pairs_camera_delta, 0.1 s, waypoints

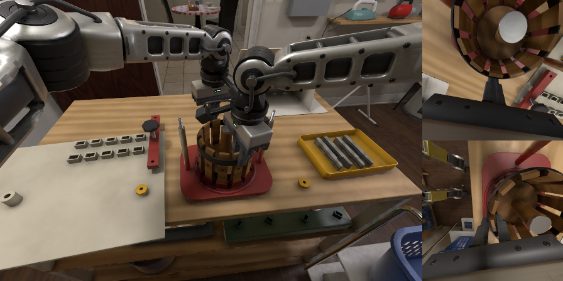R 68 40 425, -1 72 69, -37 -65 67, 18. L 7 -64 532, 0 72 70, -93 26 -27, 0. Base. Head 5 44. Camera 462, 0 -72 -70

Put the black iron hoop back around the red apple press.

R: position x=+0 y=+0 z=+0 rotation rx=+0.5 ry=-0.1 rz=-0.2 grip=+10 | L: rotation rx=-0.2 ry=-0.2 rz=-0.3 | base forward=+0 left=+0 turn_left=+0.0 | head pan=+0.1 tilt=+0.0
